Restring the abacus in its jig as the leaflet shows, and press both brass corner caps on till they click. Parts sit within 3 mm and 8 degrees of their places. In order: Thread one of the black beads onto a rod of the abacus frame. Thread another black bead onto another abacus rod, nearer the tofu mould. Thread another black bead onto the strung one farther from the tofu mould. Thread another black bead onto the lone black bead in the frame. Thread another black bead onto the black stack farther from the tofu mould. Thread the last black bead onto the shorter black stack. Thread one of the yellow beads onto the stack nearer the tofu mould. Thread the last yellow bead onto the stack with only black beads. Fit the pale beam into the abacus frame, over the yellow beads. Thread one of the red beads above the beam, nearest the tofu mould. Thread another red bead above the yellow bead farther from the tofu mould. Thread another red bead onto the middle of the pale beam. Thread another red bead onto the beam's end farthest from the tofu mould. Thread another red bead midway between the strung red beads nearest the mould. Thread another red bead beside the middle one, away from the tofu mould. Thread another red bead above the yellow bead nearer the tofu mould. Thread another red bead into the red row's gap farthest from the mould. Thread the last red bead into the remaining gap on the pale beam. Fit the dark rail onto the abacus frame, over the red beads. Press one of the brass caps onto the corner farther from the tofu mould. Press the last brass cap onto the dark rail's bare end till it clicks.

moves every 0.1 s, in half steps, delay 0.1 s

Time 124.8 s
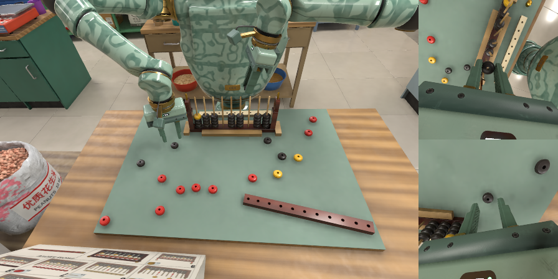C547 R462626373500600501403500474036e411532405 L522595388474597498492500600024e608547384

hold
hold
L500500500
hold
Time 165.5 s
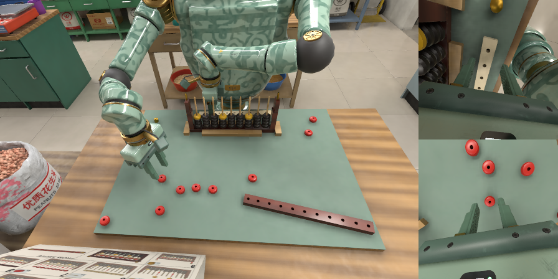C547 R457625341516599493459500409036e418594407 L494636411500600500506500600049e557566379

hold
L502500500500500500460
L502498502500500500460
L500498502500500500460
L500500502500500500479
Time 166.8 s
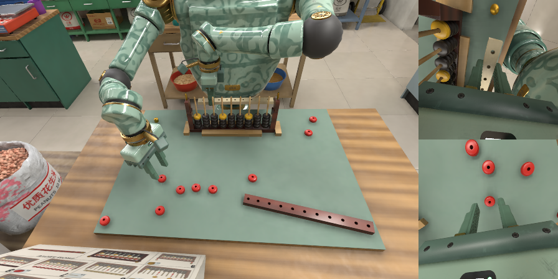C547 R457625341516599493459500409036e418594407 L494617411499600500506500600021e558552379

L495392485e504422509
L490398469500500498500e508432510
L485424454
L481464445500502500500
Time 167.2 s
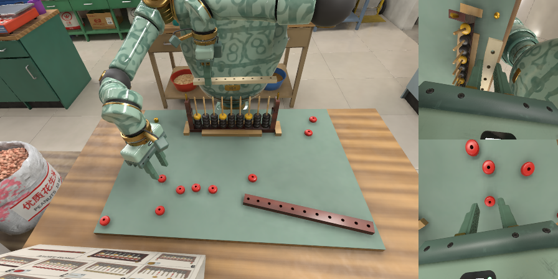C547 R457625342516599493459500409036e418594407 L493598406500600500507500600021e559540380

L483492452
hold
L499500494498500500500
hold
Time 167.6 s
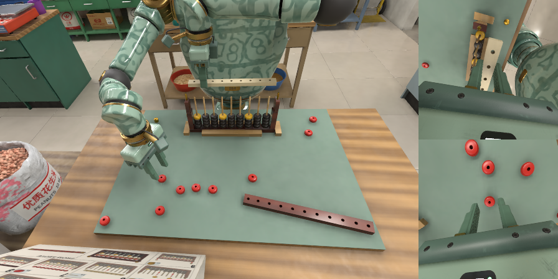C547 R457625341516599493459500409036e418594407 L490595398500600500507500600021e560539380

hold
L498500491
L498502481
L497504475
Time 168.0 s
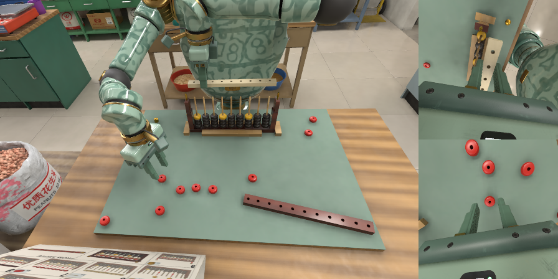C547 R457625341516599493459500409036e418594407 L490595397500600500508500600021e560539380

L495504473
L497502477
L499504485
L500516492
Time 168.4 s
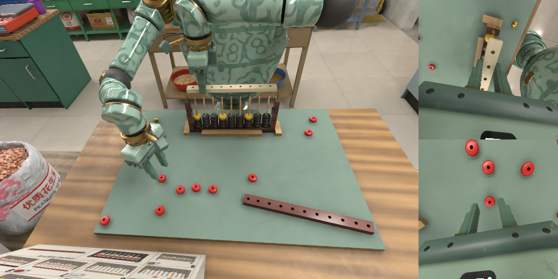C547 R457625341516599493459500409036e418594407 L489596391500600500507500600021e560541380

R500500502 L500526498
R500510500 L500526502
R498518500 L500522502
R498522500 L500526502e501526496
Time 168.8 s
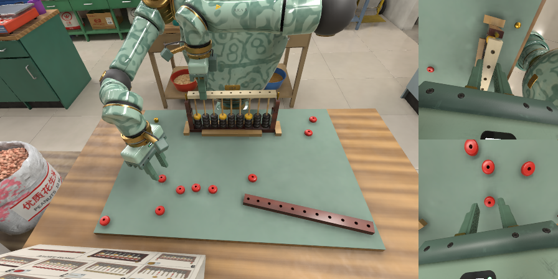C547 R457627341516599493459500409036e419595407 L489602391500600500508500600021e560545379

R500522502 L502536502
R500526500 L500546500
R500530500 L500552500
R500526500 L500538500
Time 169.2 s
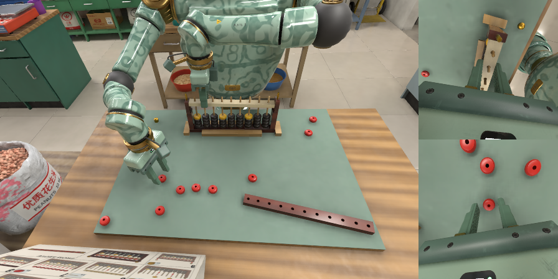C547 R457633341516599493459500409036e420598409 L489611391501600500508500600021e560552378

R502514502498500500500 L500520502
R502506502
R500502502 L500502502
L500500500499498504500
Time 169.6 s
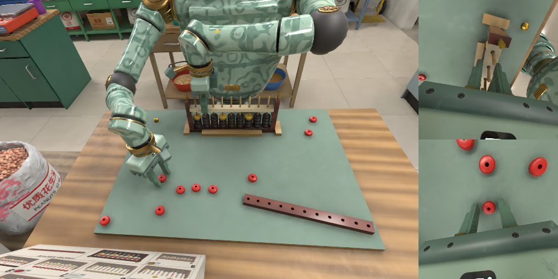C547 R457635341516598493459500409036e420600410 L489614391501600500508500600021e559554378

R500498500500500500464 L500500502500500502514
hold
hold
hold
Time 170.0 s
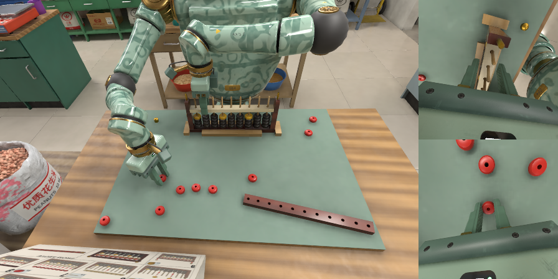C547 R457635341516598493459500409022e420600410 L489614391500600500508500600035e559554378

L502494500
L502472500
L500442500
L500414500
L500408492500498502500
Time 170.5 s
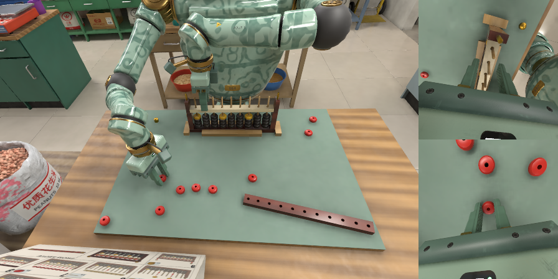C547 R457635341516598493459500409022e420600410 L489608391500600500508500600035e560549378

L501450455501492506500e521484498
R502496502 L503506419502486511500e527534489
R506478509 L503542398501484513500e531560486
R512452523 L503552396500482512500e529564490
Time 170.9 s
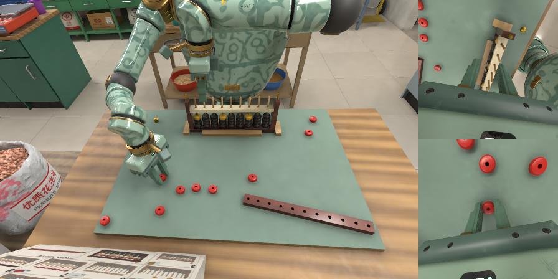C547 R457634342516598493458500409022e419599410 L490599379495600500501500600035e565548377

R522430543500498500500 L502554400500482512500
R531420559 L502554400497484514500
R537420567502496498500 L502554400497484514500
R540420572 L503554398495484513500
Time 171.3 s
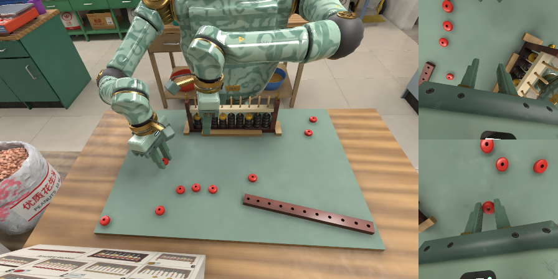C547 R461622350515598491459498409022e413594410 L491609360487599499490499600035e568558377

R540422574502496498500 L503554398495484513500
R539424576502496498500e477442491 L502554402495484513500
R543430580504496499500e486444489 L501546416496484511500
R546438583504494499500e491444486 L501536435496488507500
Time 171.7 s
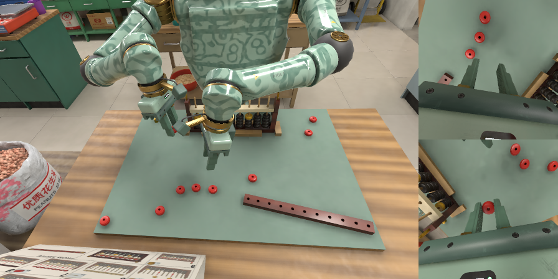C547 R470604367516598492462499408022e406579408 L492622337478597496477499597035e564569378

R547450589502494500500e497448485 L501520464497494505500
R548464592e503458484 L501508486
R546478583502496498500
R536492565502496498500
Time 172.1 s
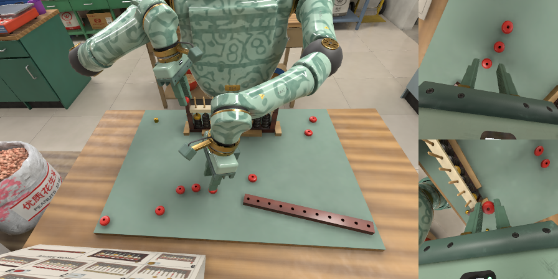C547 R478596383516598493464499407022e406571405 L493625330475597494474499596035e562570379

R521498537
R507500514
hold
hold
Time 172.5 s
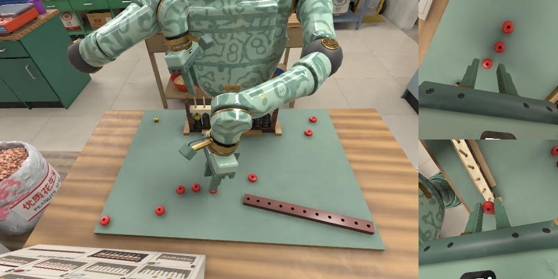C547 R483595392517598494466500406022e408569404 L492625330475597493474500596035e563571379

R499514504 L502510502
R497528504 L502522502
R498532502 L502528502
R500528502 L500526502
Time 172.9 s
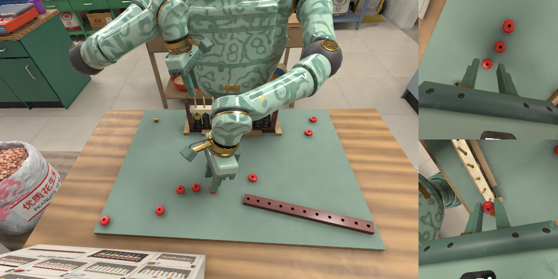C547 R482599392517598494466500406022e407573405 L493629330475597493474500596035e563573379

R502536502e504536509 L502528500
R500544502e503548515 L502530500
R500542502 L500524500
R500530502500500500514 L498514502500500500465
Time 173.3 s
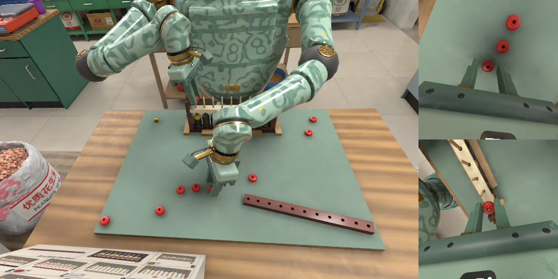C547 R482606392517598494466500406022e407579407 L493634330475597493474500596035e562575380

R500514502
L502500500
L502498500
R502498500 L502494502
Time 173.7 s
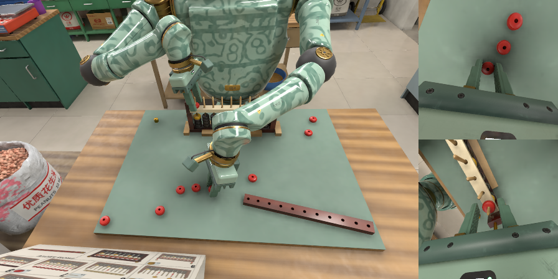C547 R482610392517598495466500406036e407583409 L493636330475597493474500596024e561576380

L506478511
L514462523
L525450546
L537444567500500500500
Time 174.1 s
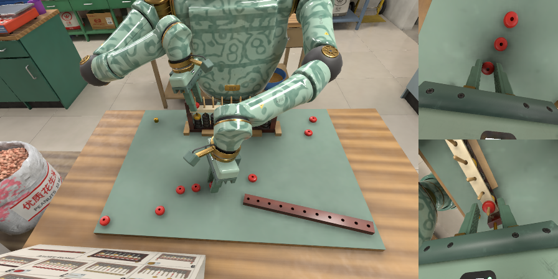C547 R482610392517598494466500406036e407583408 L494631334475597493473500596024e570574379

L543444576
L545446581
L545450581
R500496500 L545450581
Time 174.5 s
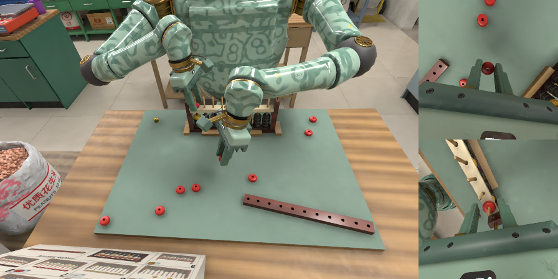C547 R483610392517598494466500406036e407583408 L502621348475596492473501596024e583570378

R500474500 L545450581
R500450498 L545448581
R506428493 L545450581
R514422480e517434467 L545452581
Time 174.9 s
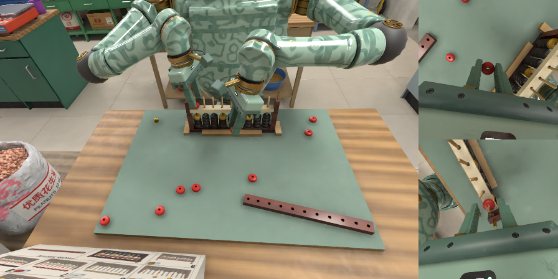C547 R483605392517598494466500406036e407578406 L510610364474596492473501596024e595562379

R534446456500502500500e541460460 L545452581
R549480431500504500500e562490456 L543452576
R558510418 L538458565
R558528418498504500500 L528468551
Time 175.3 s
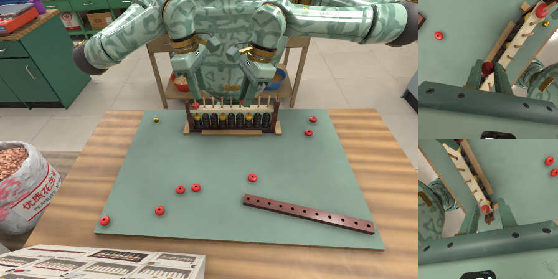C547 R489593384516598495465501406036e415569399 L519600381474596492473501596024e605553382

R555542424 L514482530
R552550427498504500500e571550484 L504494511502500498500
R550556427498504502500e574556489
R550560429
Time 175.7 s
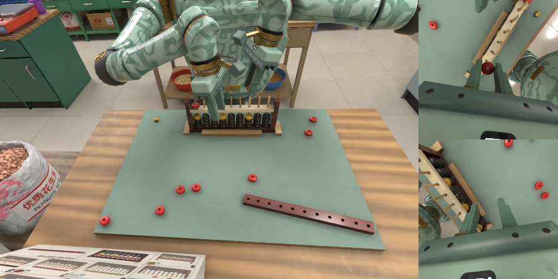C547 R503602365516599495462501407036e434579392 L523595388475597493473500596024e607549384

R549562431498504500500
R549560432
R549560432496504499500
R548560434
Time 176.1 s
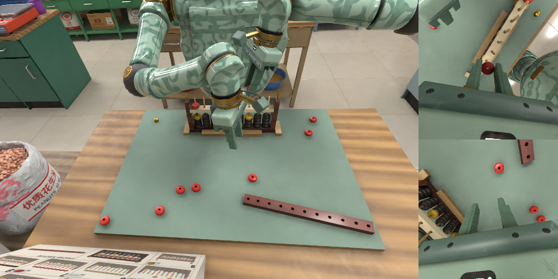C547 R512613352516599495461502408036e447585392 L523596388475597493473500596024e607549384

R540552443
R529538457496502499500
R515522477
hold
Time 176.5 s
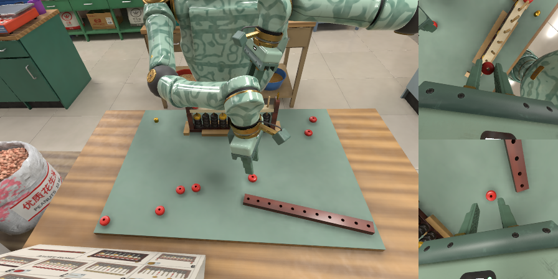C547 R521624339516599494459501409036e463587393 L523596388475597493473500596024e607549384

hold
hold
R502510500 L500512500
R502520500 L498526500
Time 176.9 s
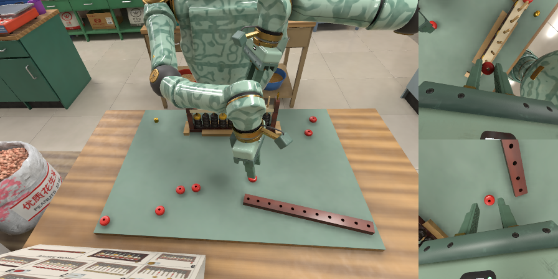C547 R522625339516598493459500409036e463587393 L523596388475597493473500596024e607549384

R500526500 L498528502
R500526498500502500500 L500526502
R500528500 L500536502
R500530502 L500546502
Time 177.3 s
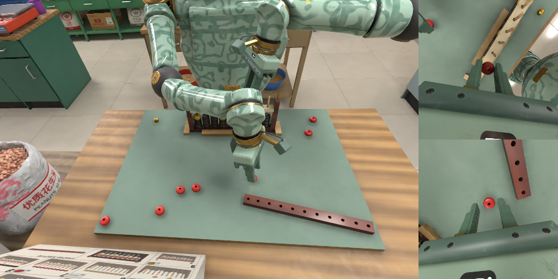C547 R522630338516598493458500409036e464590394 L522602388475597493473500596024e607554383

R498524500 L500542502
R498514500500500500464 L500530502500500500512
L500514500
hold
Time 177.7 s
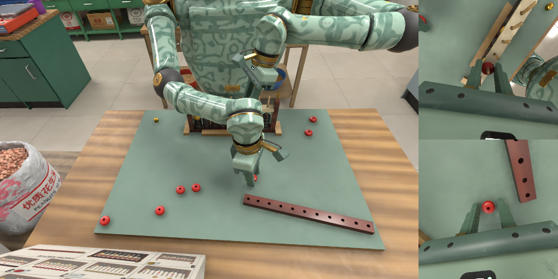C547 R522635338516598493458500409023e464591395 L522610388475597493473500596034e607559383

hold
L500494502
L500476502
R500496502 L504454501
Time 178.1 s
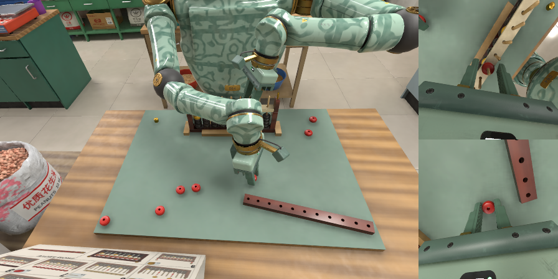C547 R522635338516598493458500409023e464591395 L522610388475597493473500596036e607559383

R498480512 L519436496
R497460526 L540434492500500498500
R494444550 L568450488501500496500
R488438569 L589474484501500494500
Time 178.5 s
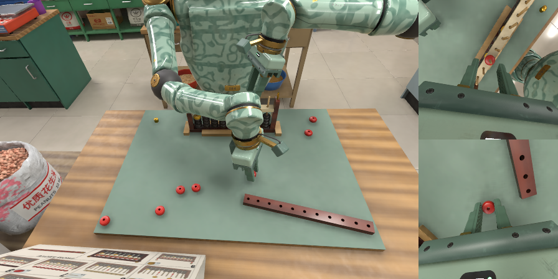C547 R521631341516598492458500409023e461591395 L527598387475597493473500596036e612550385

R486438579 L600492482501500494500
R485440581 L600506482501500494500
R485440583502500500500 L596528481501500494500
R483440584e451460490 L587550483501500494500
